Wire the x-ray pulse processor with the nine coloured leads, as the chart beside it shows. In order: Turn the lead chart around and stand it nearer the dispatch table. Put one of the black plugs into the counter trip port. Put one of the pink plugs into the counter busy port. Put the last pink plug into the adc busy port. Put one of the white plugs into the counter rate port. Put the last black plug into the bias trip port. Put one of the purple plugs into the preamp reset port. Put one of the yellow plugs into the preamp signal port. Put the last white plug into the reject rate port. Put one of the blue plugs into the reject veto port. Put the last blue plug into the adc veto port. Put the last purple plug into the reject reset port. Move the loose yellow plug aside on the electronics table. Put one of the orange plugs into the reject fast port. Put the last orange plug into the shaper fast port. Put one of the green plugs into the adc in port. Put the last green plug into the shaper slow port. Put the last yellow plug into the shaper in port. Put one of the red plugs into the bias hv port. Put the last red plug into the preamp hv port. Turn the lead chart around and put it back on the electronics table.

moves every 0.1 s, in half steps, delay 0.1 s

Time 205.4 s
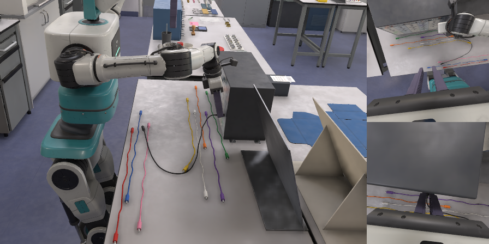C529 R543665559525597501505500400010e498588489 L491587592500600500504500400030e448538651

R500498498
R496498498
R494498498
hold
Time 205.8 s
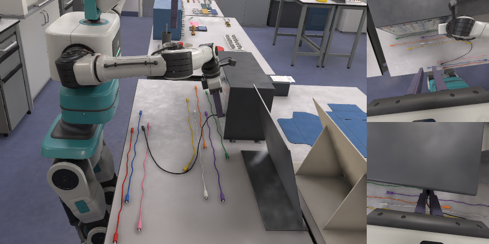C529 R543665559528596502505500400010e498588488 L492587592500600500504500400030e448538651

hold
hold
R494498498498500502511
hold
hold
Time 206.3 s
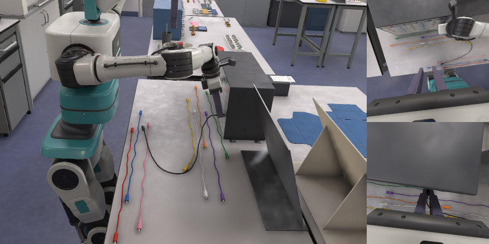C529 R543665559528596502505500400010e498588488 L492587592500600500504500400030e448538651

R494498498500502500500
hold
R500498500500500500500
hold
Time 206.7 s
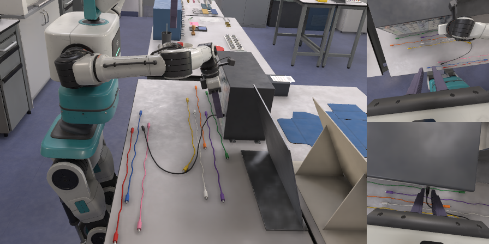C529 R542664559528596501505500400021e498587488 L491587592500600500504500400030e448538651

hold
hold
R482476499
R464452492
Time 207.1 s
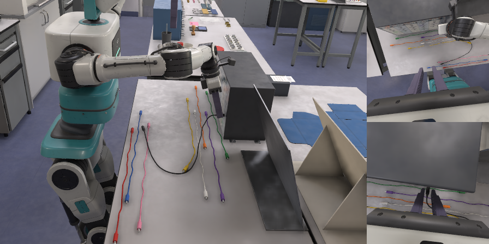C529 R542664559527596501505500400021e498587488 L492587592500600500504500400030e448538651

R448460460500506500500
R435482423500510502500
R436494397500514504500e470480403
R443500385500516504497e462486398
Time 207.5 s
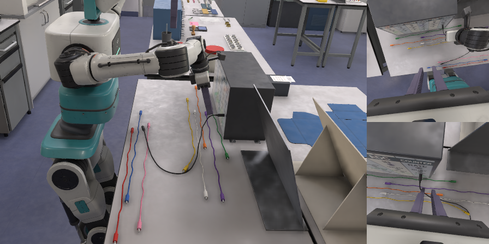C529 R530657547528596500500500400021e495582477 L492587592500600500504500400030e448538651

R447502384500516504500e454496396
R447502382498516504500
R449502382498516504500
R449502384500516504500
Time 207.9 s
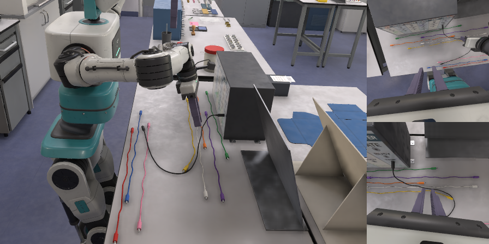C529 R518656522527596497488501401018e485580454 L492587592500600500504500400030e448538651

R447502382500516504500
R447502382498516504500
R449502384498516504500
R449500384500516504500
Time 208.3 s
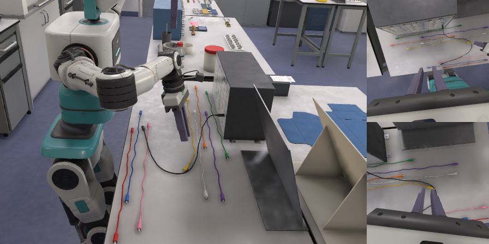C529 R507657496525597495476501403018e465585432 L492587592500600500504500400030e448538651

R449500382500516504500
R449502382500518504500
R449502384498524504500
R451502386498530504500
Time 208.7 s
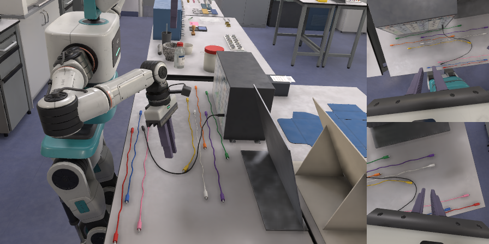C529 R496657470522597493464501407018e436596419 L492587592500600500504500400030e448538651

R460500406500544504500e418542499
R469500429500556502500e454532502
R478502447498560502500
R484502459498562502500
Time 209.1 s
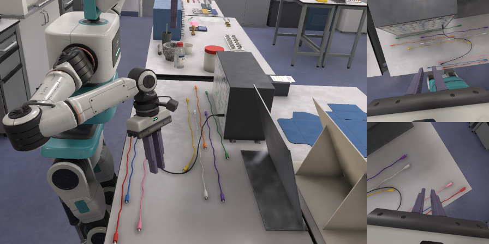C529 R488657452517598487434501425018e417605418 L492587592500600500504500400030e448538651

R486500463498562502500
R486500463500560502500
R485500465500560502500
R484504463500560500500
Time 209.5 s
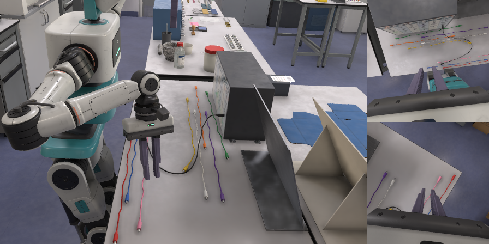C529 R484657443508598481407500463018e416605418 L492587592500600500504500400030e448538651

R478522453500548500500
R472542445500534500500e460524508
R480550453500518500500
R489548472
